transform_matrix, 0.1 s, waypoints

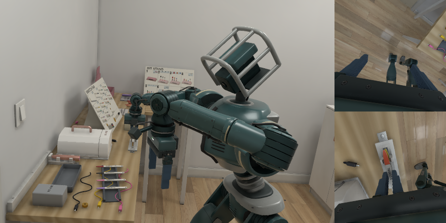R 263 -628 57, 0 0 -100, -96 29 0, 11. L 410 239 278, 0 0 -100, 0 -100 0, 110. Base. Camera 700 1053 712, -33 -90 -28, -94 32 9
right matrix: -0.292 -0.956 0.004 0.263 -0.956 0.292 -0.001 -0.628 -0.001 -0.004 -1.000 0.057; gripper: 0.011
left matrix: 1.000 0.001 0.000 0.410 0.001 -1.000 0.000 0.239 0.000 0.000 -1.000 0.278; gripper: 0.110
base: 0.000 0.000 0.000

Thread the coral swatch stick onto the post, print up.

right matrix: -0.292 -0.956 0.003 0.263 -0.956 0.292 0.000 -0.628 -0.001 -0.003 -1.000 0.044; gripper: 0.000
base: 0.000 0.001 0.001
